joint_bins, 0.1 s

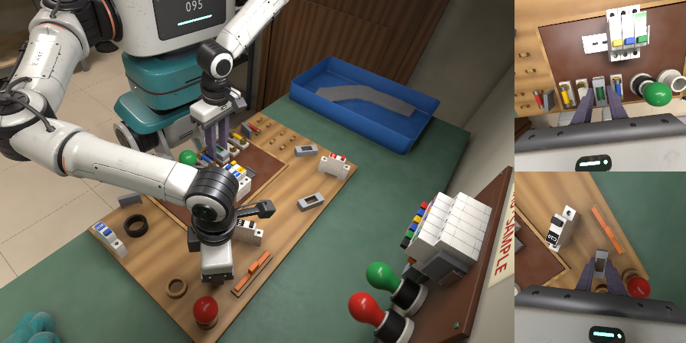R joints 83 40 -89 71 -94 85 -22, 564 -289 32, 0 0 -100, 80 -60 0, 25. L joints 119 -9 -120 105 -65 53 103, 305 -69 53, 0 0 -100, 10 -99 0, 31. Torso joints 322. Base. Camera 765 -440 613, -43 52 -74, 71 70 8

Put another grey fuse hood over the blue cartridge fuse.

129 128 128 129 128 129 128 0 129 129 130 128 129 130 127 80 128 128 128 128
